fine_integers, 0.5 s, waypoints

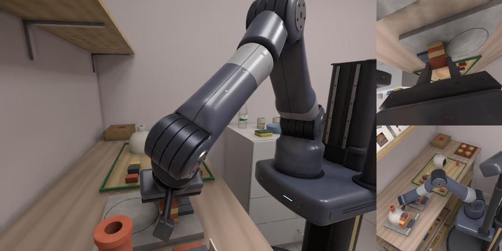R 536 99 79, -2 -62 -78, 100 -5 1, 39. Base. Camera 592 465 335, -27 -94 -22, -96 28 -1
53582,9919,7897,18821,17952,-6486,3897,0,0,0

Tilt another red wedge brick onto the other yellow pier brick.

53597,9946,7877,18819,17951,-6486,5197,13,-14,-1
